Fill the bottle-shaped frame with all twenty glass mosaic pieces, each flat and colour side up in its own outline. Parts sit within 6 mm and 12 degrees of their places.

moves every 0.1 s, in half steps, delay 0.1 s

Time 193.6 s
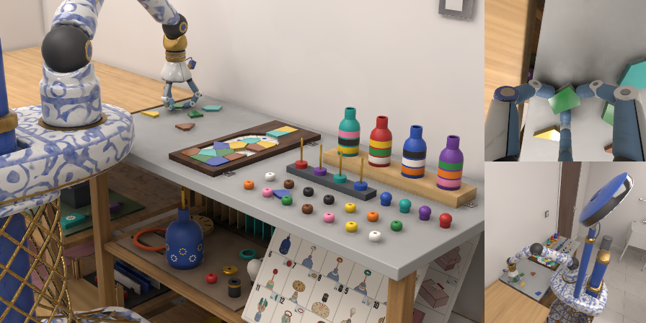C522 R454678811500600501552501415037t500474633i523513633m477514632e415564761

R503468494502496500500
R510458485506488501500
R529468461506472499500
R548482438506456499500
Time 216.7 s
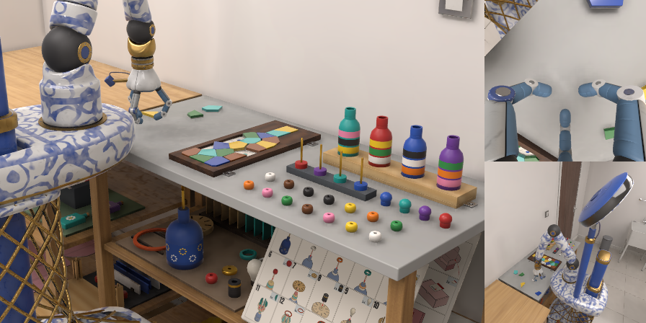C522 R433671757500600500540500592045t500469632i526515633m474515632e422533727

R382508527500534500500
R390508524500530502500
R405508520500526502500
R436506512500518502500
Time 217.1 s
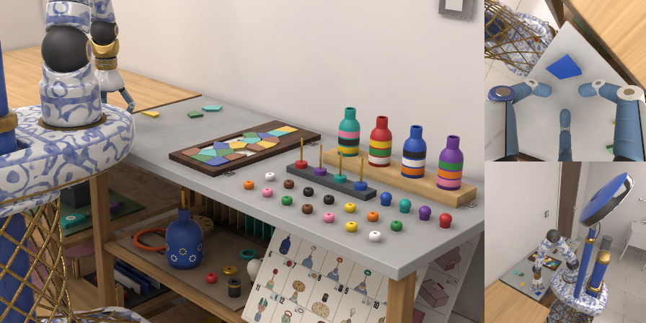C522 R409672763500600500561500579045t500469632i526515633m474515632e406533733

R465502508502510502500
R487500504
hold
R500500500500500500500
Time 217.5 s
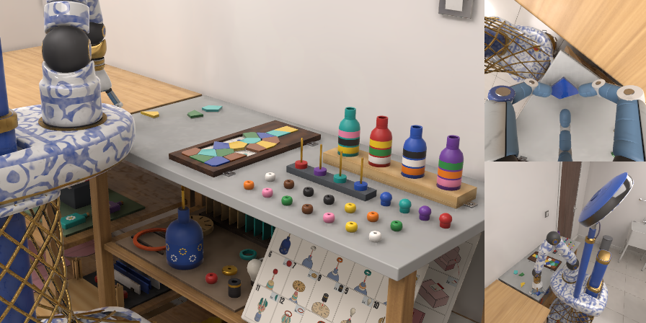C522 R402673765500600500566500575045t500469632i526515633m474515632e400534735

hold
hold
R500506498
R499514494
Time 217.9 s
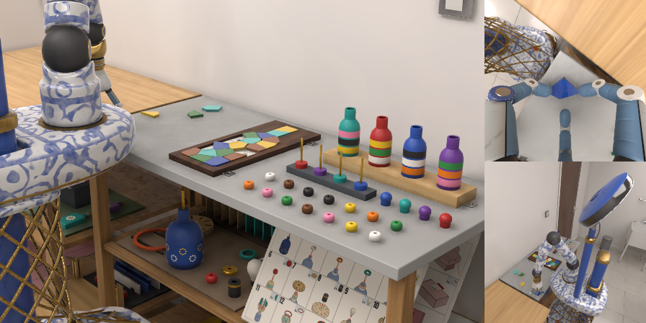C522 R402673765500600500566500575045t500469632i526515633m474515632e400534735

R499522496
R500526498
R500522500
R500514498
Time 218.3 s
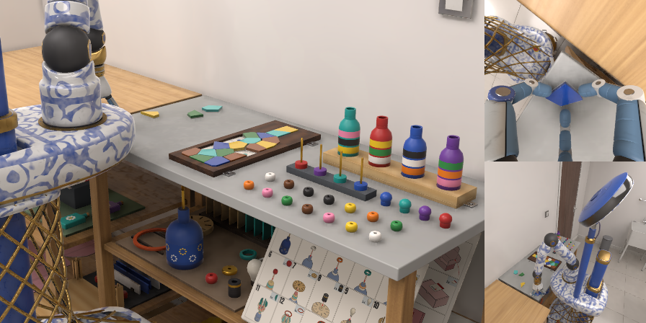C522 R402678764500600500566500575045t500469632i526515633m474515632e400537738

R500506500
hold
R500500500
hold
Rt500501500i497499500m502499500
Rt500503500i495497500m504498500
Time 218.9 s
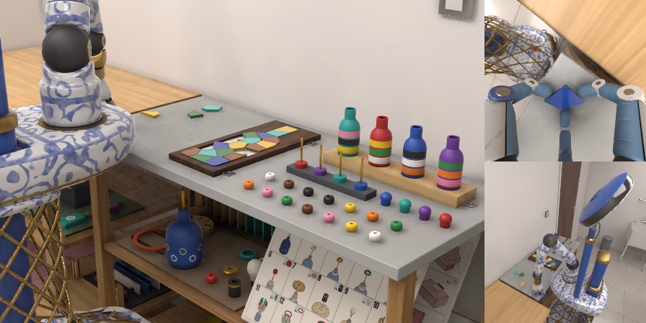C522 R402679764500600500566500575045t500469632i526515633m474515632e400538740

hold
Rt500504500i495497500m504498500
Rt500505500i495497499m504497500
Ri495497499m504497500
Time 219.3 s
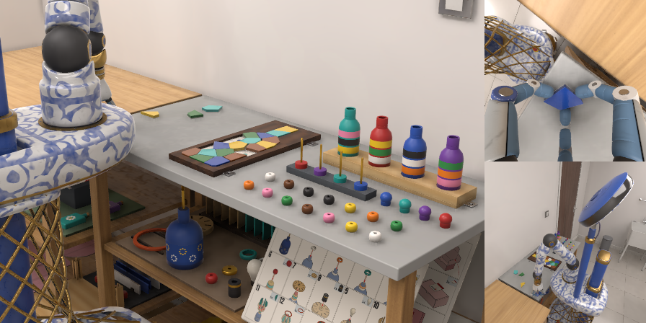C522 R402679764500600500566500575036t500473632i522512633m477513632e400538740

Rt500500499i498499499m501499499
Rt500501499i497498498m503498498
hold
R500494500t500502499
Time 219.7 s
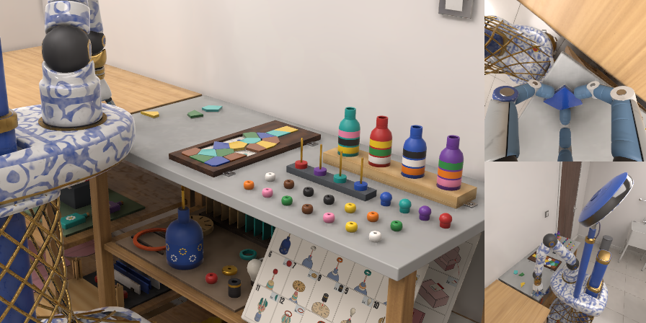C522 R402679764500600500566500575034t500473632i520512633m478512633e400538740

R500486500
R500482498
R502480498
R506468499500500498500
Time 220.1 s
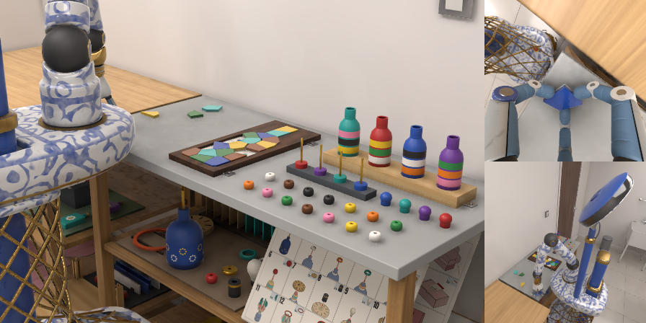C522 R402677764500600500566500575033t500473632i520511633m478512633e400537738

R517460496501500496500
R544468488503498494500
R574482477
R598494472501496496500
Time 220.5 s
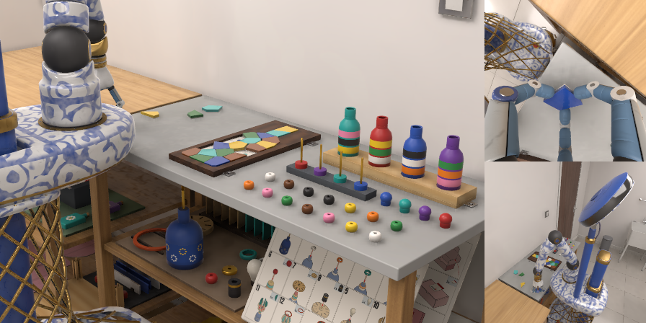C522 R406670762502600501566498575033t500473632i520511633m478512633e400532731

R611498468
R617500467501496496500
R617500467501496496500
R617500467501496496500
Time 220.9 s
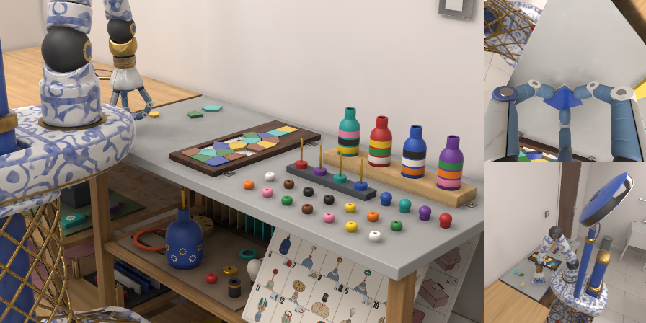C522 R429669756504600502564496577033t500473632i520511633m478512633e413531727

R617498467501496496500
R617500467501496496500
R617500467501496496500
R617504467501496496500
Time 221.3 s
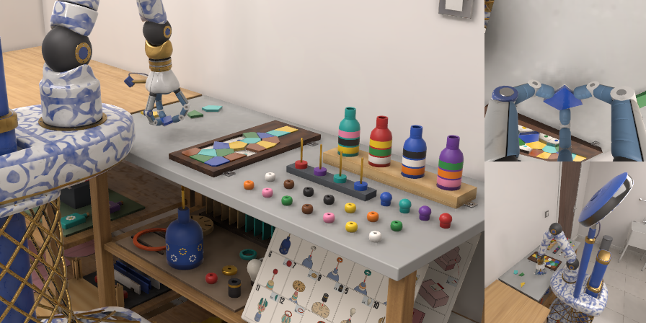C522 R454669748505600503561495579033t500473632i520511633m478512633e428532722

R617506467501496494500
R617508467501496494500
R615510468501496496500
R607510469501496496500
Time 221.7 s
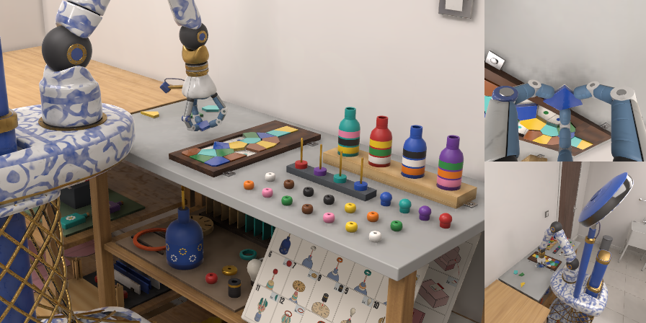C522 R480671741508600503559493581033t500473632i520511633m478512633e442536716

R590508473501496496500
R559504483501498496500
R531502492
R512502498
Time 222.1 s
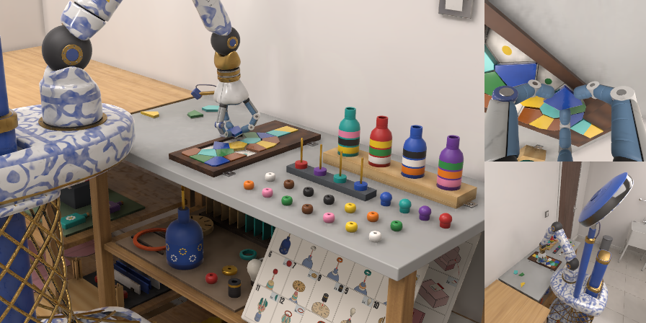C522 R498672735509600504556492582033t500473632i520511633m478512633e453542711

hold
hold
hold
hold
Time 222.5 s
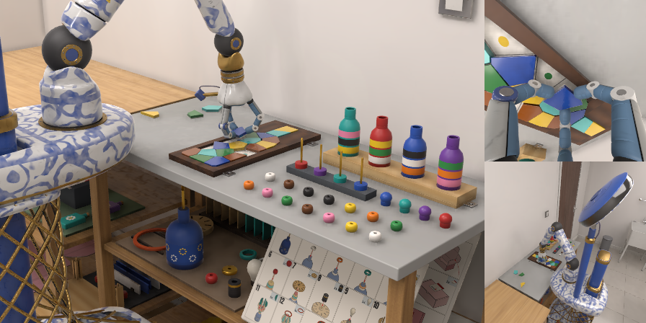C522 R500673734510599504556491582033t500473632i520511633m478512633e454543711

R498502504500496498500
R497504508498494498500
R497508506
R500510502
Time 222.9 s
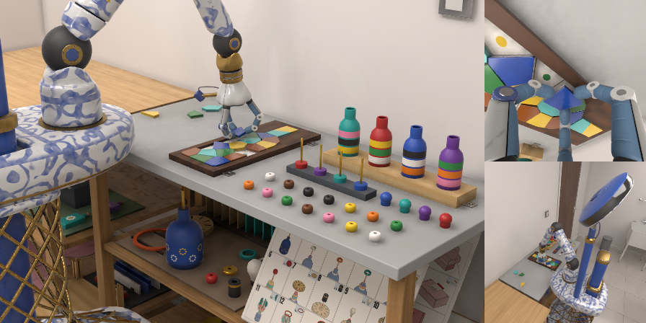C522 R500673735511599503554491584033t500473632i520511633m478512633e453543712

R500508500
R500506500
Ri498499499m503498498
hold
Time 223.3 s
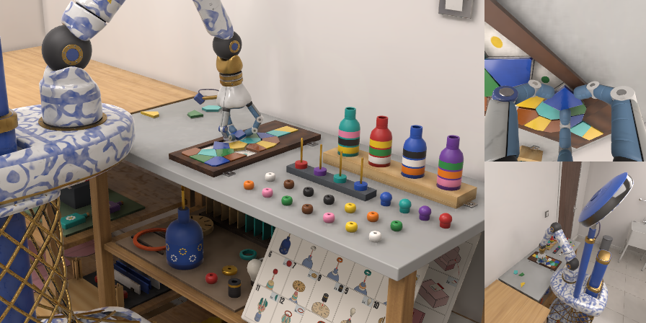C522 R500675735511599503554491584033t500474632i520511633m478512632e454544713

hold
Rt500501499i499499499m501499499
Rt500501500i499500500m500500501
Rt500499500i501500500m499500500
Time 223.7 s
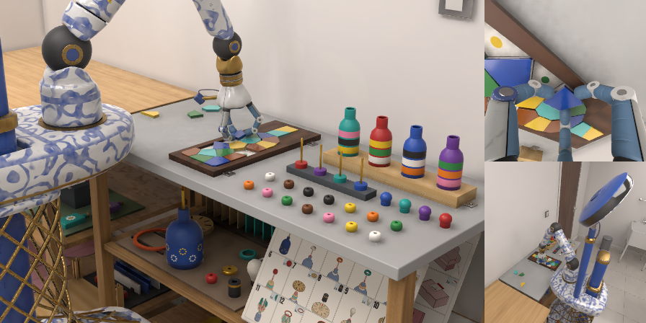C522 R500675735511599503554491584034t500474632i520511633m478512632e454544713

Rt500498500i501501500m499501500
Rt500497500i502501500m498501500
R500500502i504502500m498501500
R501500504t500499500i504502500m498501500
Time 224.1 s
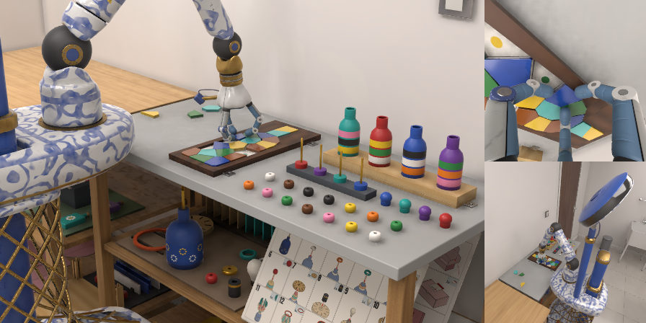C522 R500675735511599503554491584038t500471632i522512633m477513633e454544713

R503500504
R503500504
R501498504
R500490502
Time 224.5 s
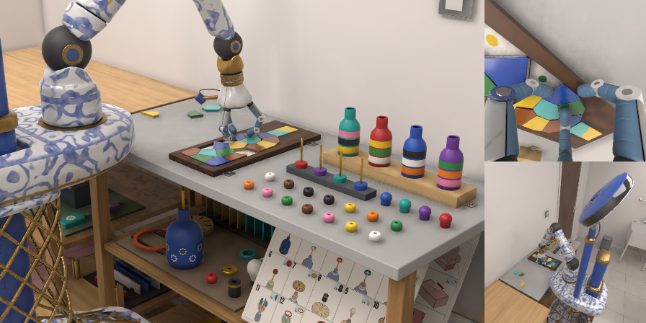C522 R500675736511599503554491584042t500471632i525514633m475514633e455544714

R500484500
R500478500
R500476500
R500484500
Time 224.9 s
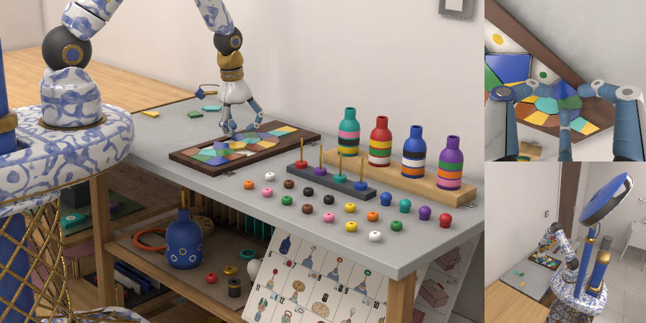C522 R500672737511599503554491584042t500471632i525514633m475514633e453543713

R500494500
hold
hold
R495500505500506502500
R490498519501514504500
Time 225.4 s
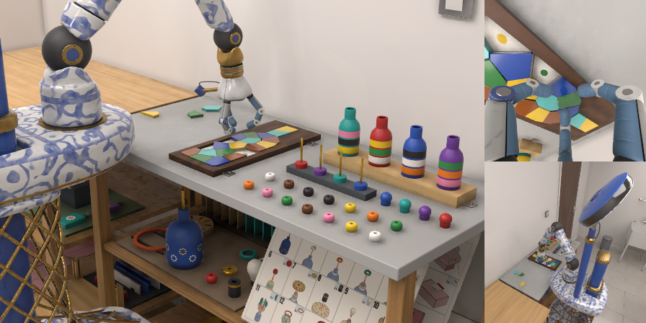C522 R500670737511599503554491584042t500471632i525514633m475514633e452541712

R474498545501532506500
R459500571503552506500
R448500590503566506500
R441500599503576506500
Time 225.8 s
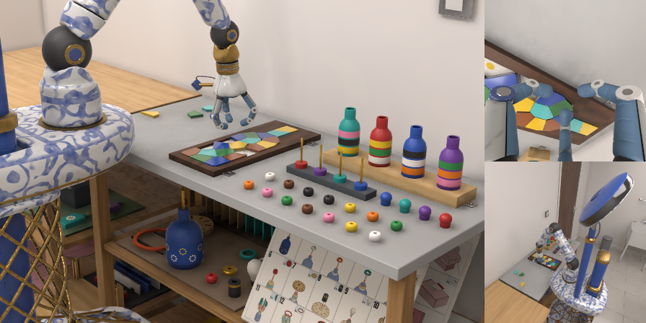C522 R495670746508600503572493569042t500471632i525514633m475514633e449542719

R438502605503580506500
R438506607503580506500
R438508605501578506500
R438510603501578506500
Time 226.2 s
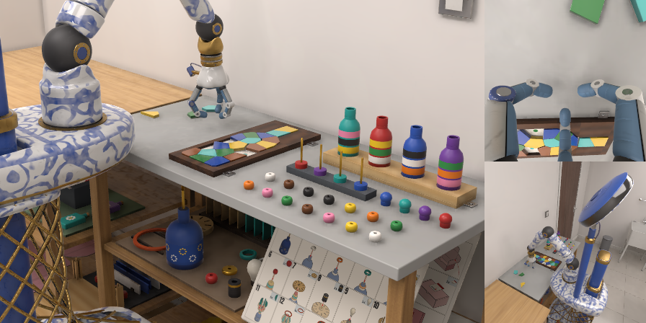C522 R482671768504600501598496518042t500471632i525514633m475514633e438545735

R443510596501572506500
R453508581499562504500
R469506554500542502500
R482502530502522500500
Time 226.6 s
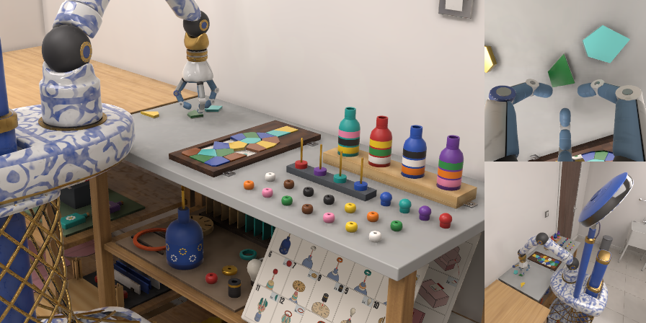C522 R470673788500600500594500466042t500471632i525514633m475514633e428552749

R494500511502508500500
hold
hold
hold
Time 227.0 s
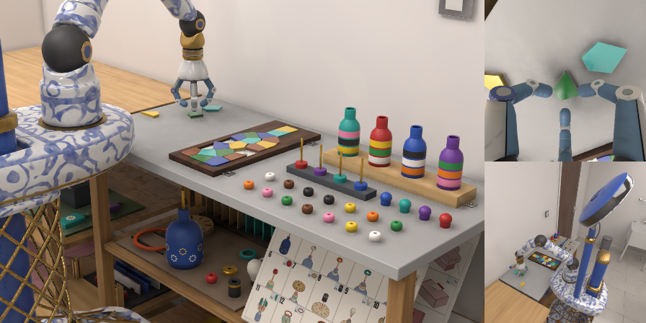C522 R468673792500600500590500456042t500471632i525514633m475514633e426554751

R500506498t500499501i501501500m498501500
R500514498
R500522498t500499500
R500526498
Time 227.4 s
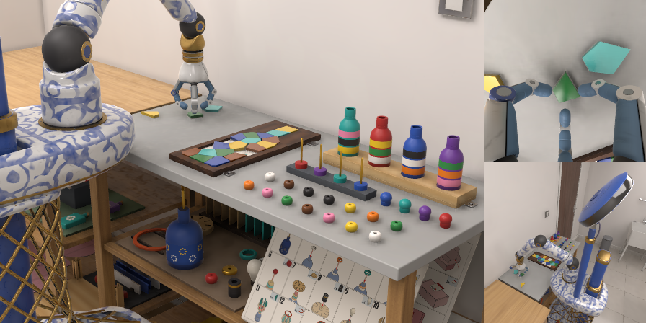C522 R468675792500600500590500457044t500470633i526515633m474515633e426555751

R500522498
R500514500
hold
hold
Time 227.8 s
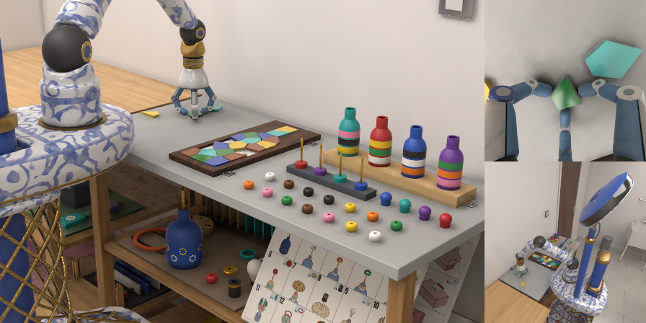C522 R468679792500600500590500457045t500469632i526515633m473515633e428557753

hold
Rt500503500i495497499m504498500
R500500500
R500502500t500504500i495497500m504498500
Rt500505500i496498500m504497500
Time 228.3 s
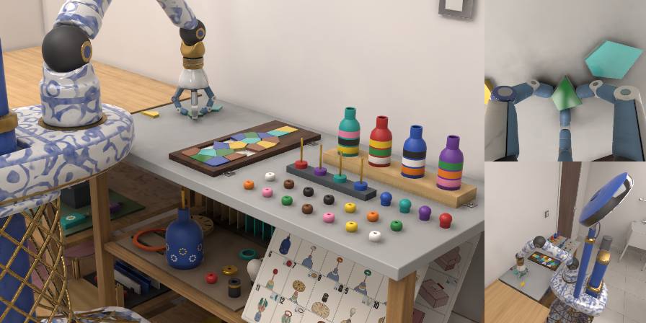C522 R468680792500600500590500457038t500472632i523513633m476514633e428557753

Rt500500501i501500500m504497500
Rt500500499i498499499m501499499
Rt500501499i496498498m502499498
R500500500i496498498
R500492500t500502499
R500486500i498498499
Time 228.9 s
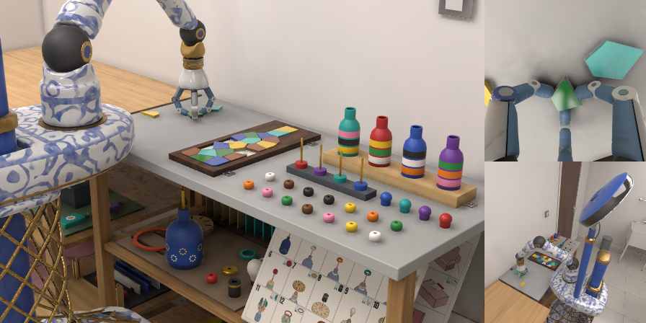C522 R468680792500600500590500457036t500473632i521512632m478513632e428557753

R500482500
R500478498
R503466490498494500500
R509458479498482498500
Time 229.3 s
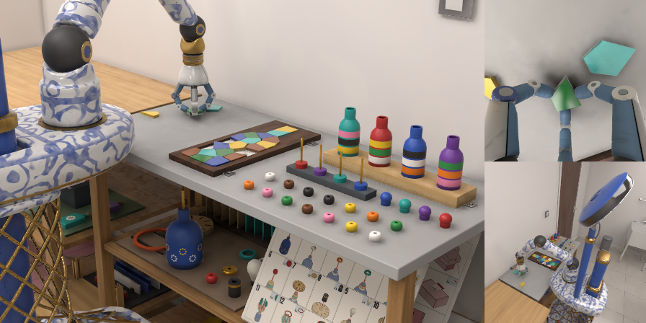C522 R468676792500600500590500457035t500473632i521512632m478513632e427555752

R521468450496460498500
R533484419496436498500
R544494397496418499500
R549498385496410499500
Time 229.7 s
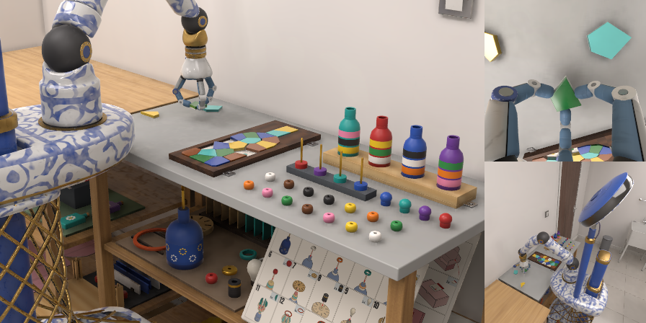C522 R472670782502600499599498484035t500473632i521512632m478513632e429548744

R548504381496408499500t500502499i497499499m502497499
R548506381494406501500
R549508383494406501500
R549510385494406501500i498498499
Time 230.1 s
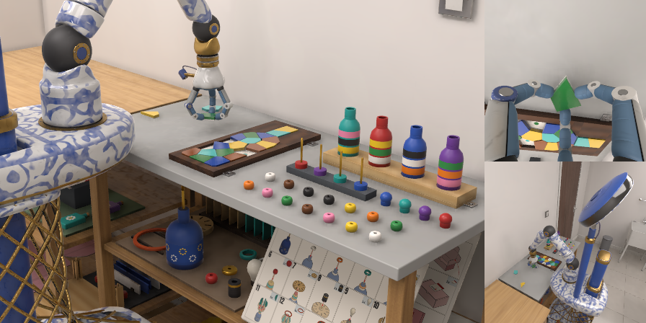C522 R482670756504600498587498550035t500473632i521512632m478512632e441542729

R544510391494412501500
R539508404494424499500
R527506435496448499500
R513504465496472499500
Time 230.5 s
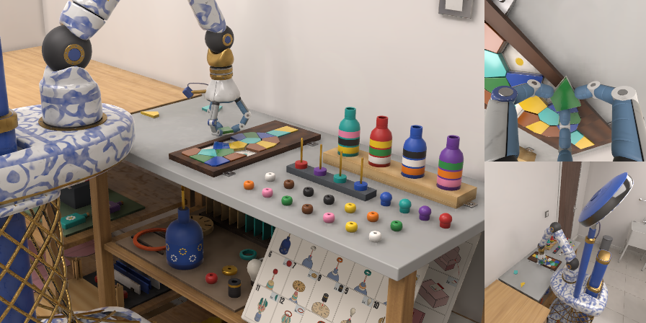C522 R492672733505600497540501592035t500473632i521512632m478512632e450541714

R506502487498490500500
hold
hold
hold
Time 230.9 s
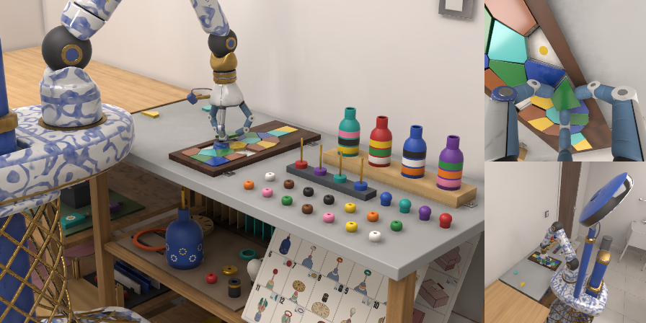C522 R494673729505600496527502596035t500473632i521512632m478512632e452541711

R500502502498494498500
R499504504498488498500
R499506504498490498500
R500506502i499498499m502499499
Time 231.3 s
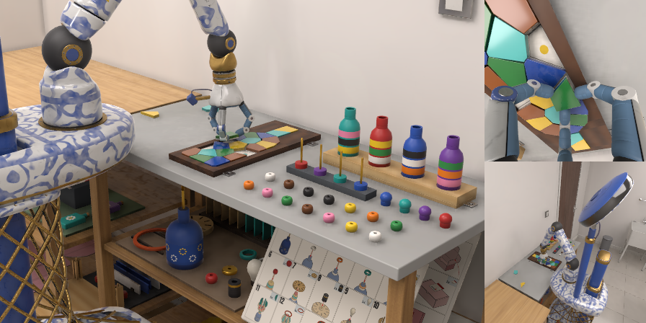C522 R494674729507600495523503597035t500473632i521512632m478512632e452541712

R500504500
R500504500
hold
hold
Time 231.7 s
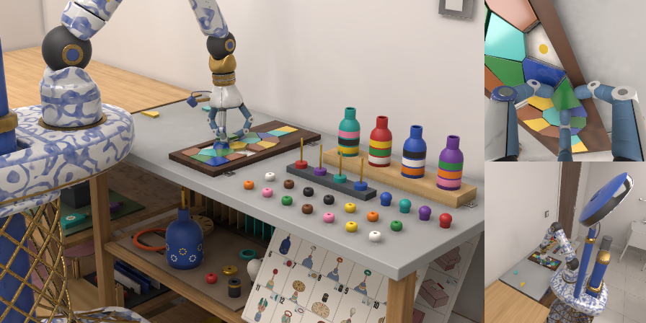C522 R494675729507600495522503598035t500473632i521511632m478513632e453542713

hold
Rt500501500i499499500m501499500
Rt500500501i499500500m501500500
Rt500499500i501500500m499501500
Rt500498500i502501500m498501500
Rt500498499i503501500m497501500
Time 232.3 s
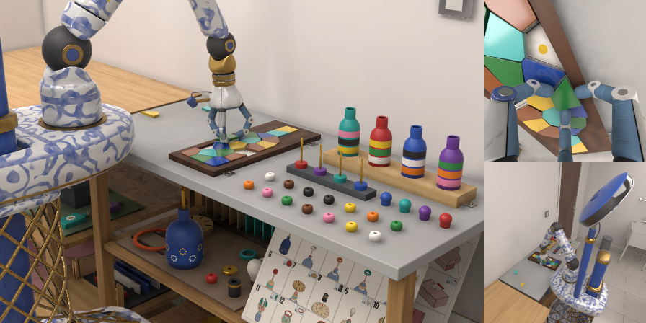C522 R494675729507600495522503598036t500472633i521512633m478513633e453542713

R500498500i503502500
R500494500i503502500m498501500
R500490500
R500482500
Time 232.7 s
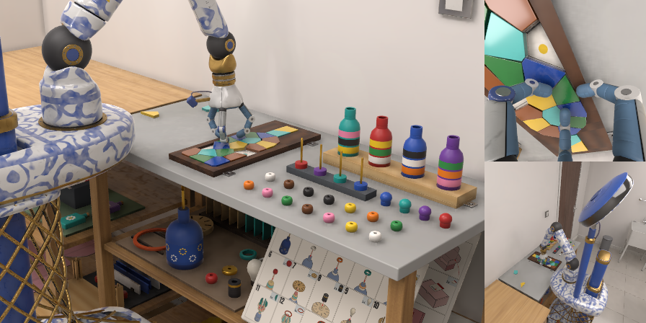C522 R494674729507600495522503598042t500470632i525513633m475514633e452542712

R500478500
R500484500i500501500
hold
hold
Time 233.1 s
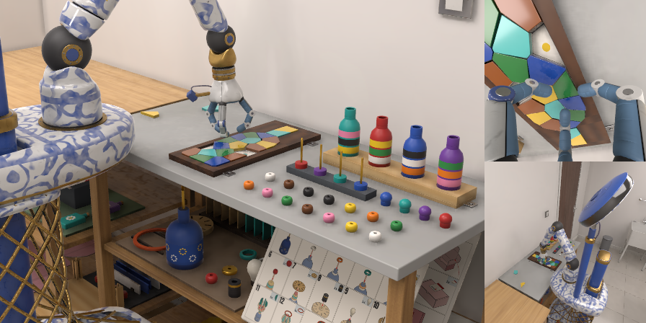C522 R494671729507600495522503598044t500470632i526514633m474515633e450540711

hold
R493498507500502502500
R482496518502504502500
R460496545502508502500
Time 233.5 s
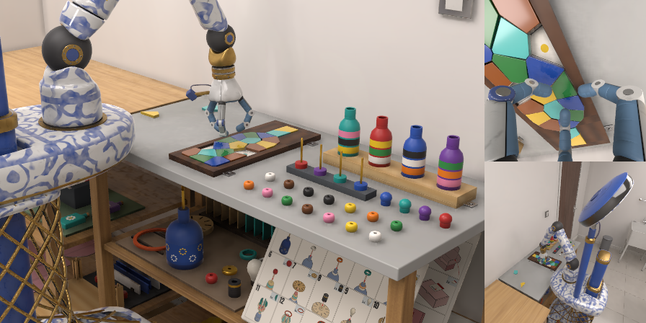C522 R493671730506600495523503597044t500470632i526515633m474515633e450540711

R438498571504514502500
R422500587504516502500
R415500594502518502500
R413498598502520502500
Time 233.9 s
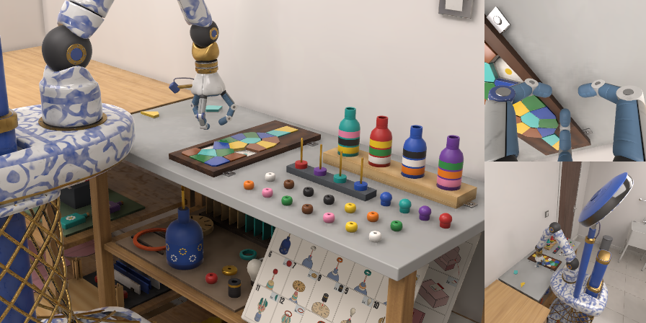C522 R479670746505600497532501595044t500470632i526515633m474515633e444539718

R413500600503520504500
R413502600503520504500
R415504598504518502500
R415508598504518502500
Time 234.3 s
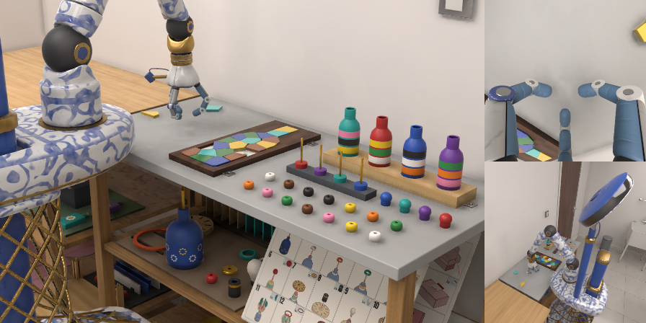C522 R461670768503600498546501589044t500470632i526515633m474515633e434540731

R415510596503518504500
R418510590503518504500
R427508581504516502500
R450506556502510502500
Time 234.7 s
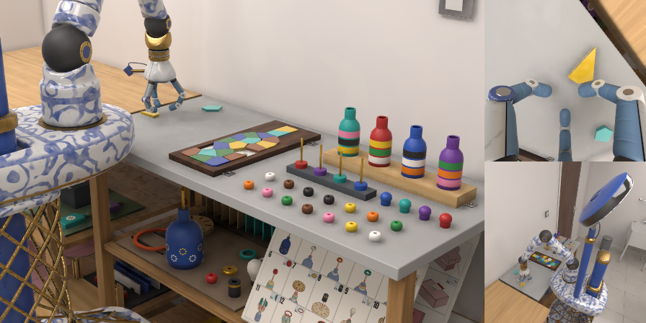C522 R443673788500600499558501582044t500470632i526515633m474515633e425544742

R474502529502506502500
R491500511
hold
hold
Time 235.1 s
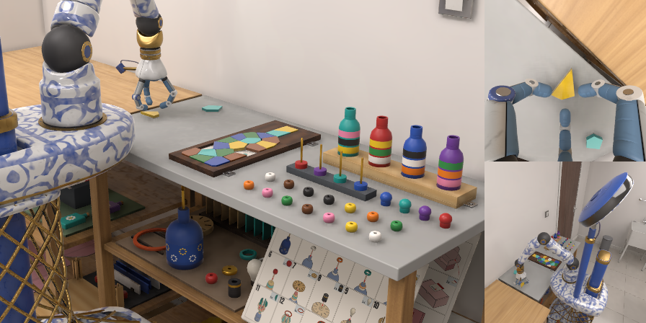C522 R438673794499600500561500579044t500470632i526515633m474515633e421547746

hold
hold
R502506500500500498500
R502514500
R500522500
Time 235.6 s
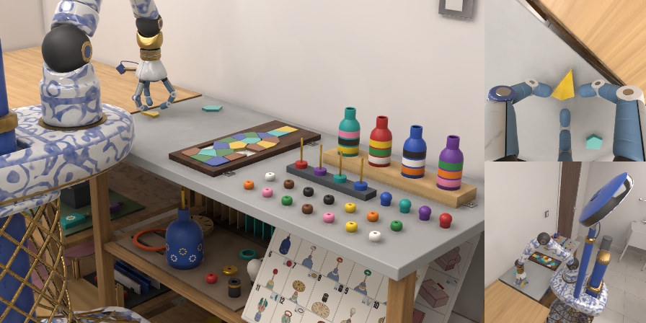C522 R438674794500600500561500579044t500470632i526515633m474515633e421547746

R500524500500498500500
R500520500
R500514500
hold
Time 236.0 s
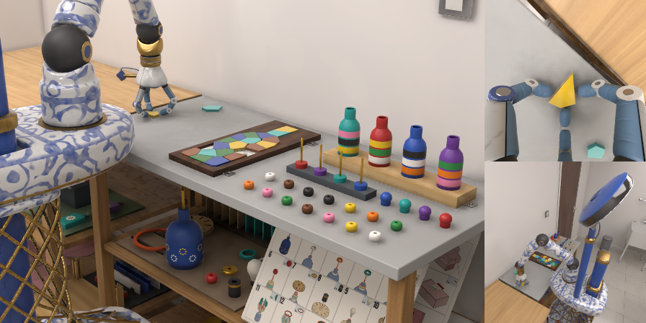C522 R438679794500600500560500580044t500470632i526515633m474515633e422550749

hold
R500500500
hold
Ri497498500m503499500
Rt500503501i496497500m505498500
Ri496497500m505497500
Rt500505500i495497500m504497500
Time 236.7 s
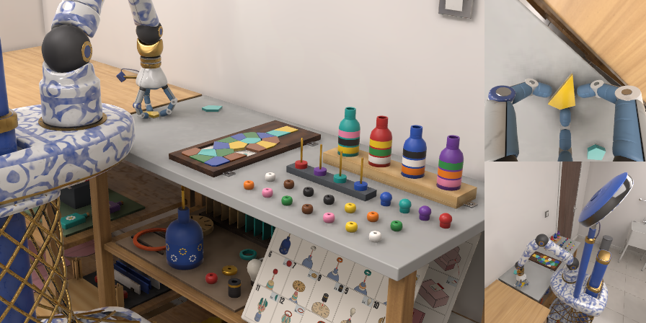C522 R438679794500600500560500580040t500470632i524514633m476514633e422550749

Rt500505500i495498500m504497500
R500500500i495498500m505497500
Rt500499500i499500500m501500500
Rt500501499i497498498m503498498
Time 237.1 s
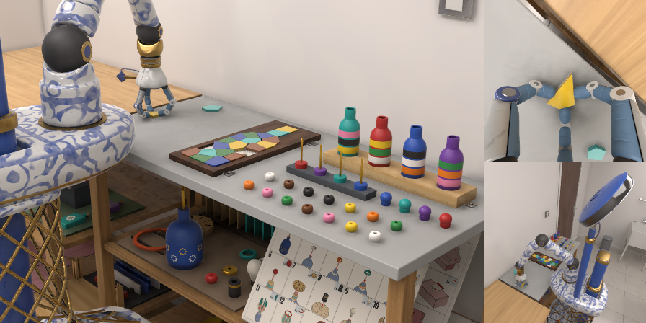C522 R438679794500600500560500580030t500475633i519511633m481511634e422550749

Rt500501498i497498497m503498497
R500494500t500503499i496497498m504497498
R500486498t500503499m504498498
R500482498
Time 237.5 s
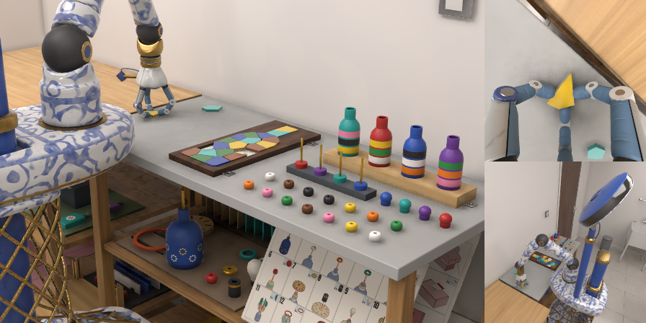C522 R438679794500600500560500580029t500475632i518510633m481511633e422550749

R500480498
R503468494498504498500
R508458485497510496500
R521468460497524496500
